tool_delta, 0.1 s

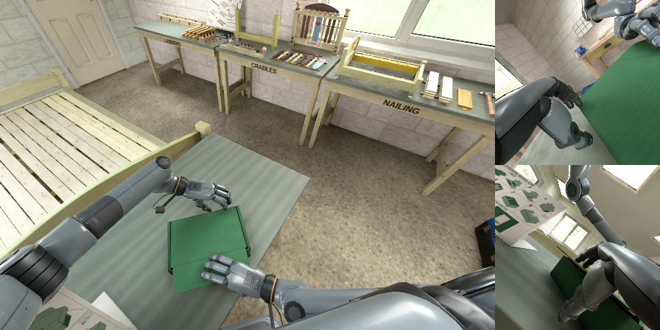R -79 657 147, -65 72 24, -67 -70 25, 92, tips 17 -7 124, 29 100 125, 6 101 125, -17 101 121. L -106 640 374, 43 90 -1, -90 43 2, 56, tips 17 -8 124, 26 -76 125, 6 -85 125, -16 -85 121. Base. Head -15 48. Camera 1505, 0 74 67, 100 0 0

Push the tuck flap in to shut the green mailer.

R499499500500500500499t500500500i500499501m500500500r500500500 L507502508500501502504t500500500i501491500m500500500r500500500
